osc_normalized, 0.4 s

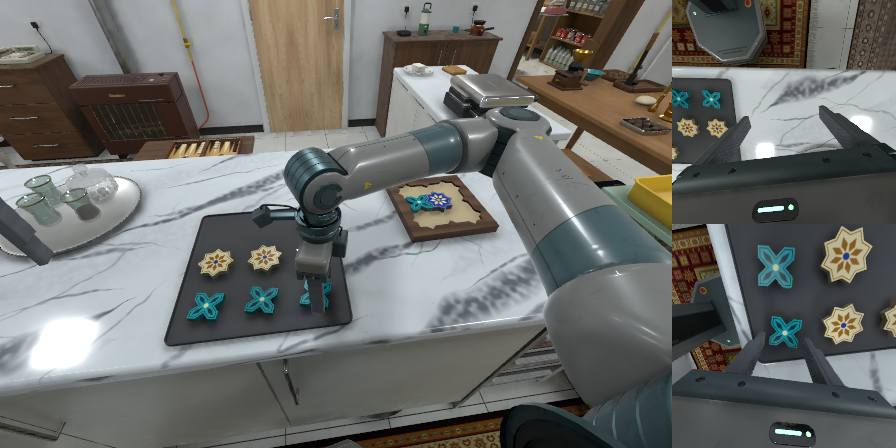R 432 -86 937, -1 0 -100, 90 -43 -1, 69. L 503 379 1102, 0 0 -100, 0 100 0, 128. Base. Head -17 44. Camera 133 -23 1414, 68 -21 -70, -29 -96 0

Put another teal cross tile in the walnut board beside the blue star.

[-0.003, -0.004, -0.044, 0.000, 0.000, 0.000, -0.08, 0.000, 0.000, 0.000, 0.000, 0.000, 0.000, -1.00, 0.000, 0.000, 0.000, 0.000, 0.000]
